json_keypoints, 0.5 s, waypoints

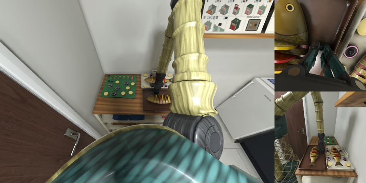R 457 -603 26, 1 0 -100, 76 -65 1, 15. Base. Head -40 51. Camera 109 -51 790, 49 -41 -77, -65 -76 0
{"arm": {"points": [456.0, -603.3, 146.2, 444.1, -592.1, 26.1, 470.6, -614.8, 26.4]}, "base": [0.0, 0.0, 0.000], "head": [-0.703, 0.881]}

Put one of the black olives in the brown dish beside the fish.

{"arm": {"points": [456.2, -603.7, 145.9, 440.6, -589.3, 25.7, 474.8, -618.6, 26.2]}, "base": [0.1, 0.0, 0.000]}
